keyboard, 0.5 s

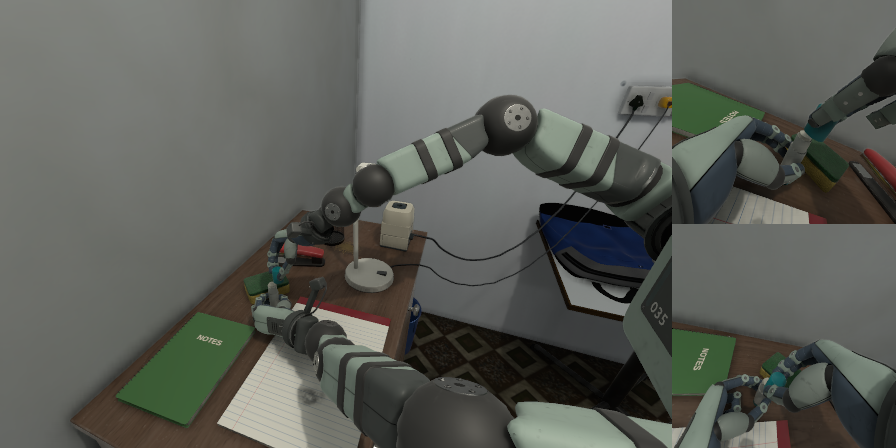R -120 384 502, -34 90 -28, -64 0 77, 14, tips 15 24 104, 18 50 105, 6 51 105, -8 35 48. L -137 458 500, -13 32 94, 99 -2 15, 16, tips 13 -22 104, 20 -51 105, 5 -51 105, -9 -35 48. Camera 497, 0 48 88, 100 0 0

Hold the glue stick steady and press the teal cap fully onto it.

R> a12 f1 x14 thumb -3 -9 5 index 1 4 2 middle 1 4 2 ring 0 2 -2 L> x15 ring 0 -1 -1
